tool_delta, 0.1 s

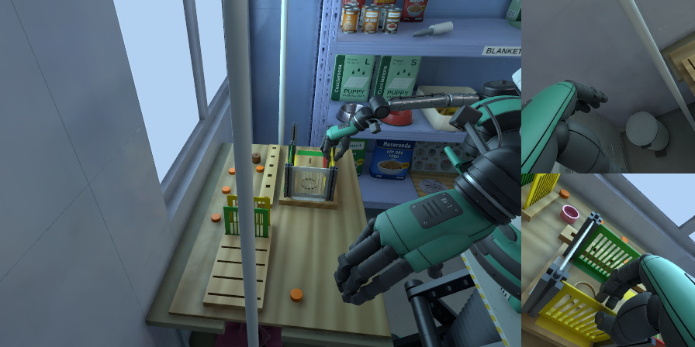R 237 594 909, -9 100 0, -98 -9 15, 8, tips 15 34 123, 24 57 125, 7 57 125, -10 43 57, -22 41 52. L 157 336 248, 0 100 0, 100 0 6, 96, tips 15 12 123, 21 -106 124, 4 -106 125, -13 -107 122, -28 -104 102. Base. Camera 754, -1 59 81, 100 1 0

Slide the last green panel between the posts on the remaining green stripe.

R500500500500500500512t500495501i500507501m500507501r500498506l500498505 L500500500 B500500500
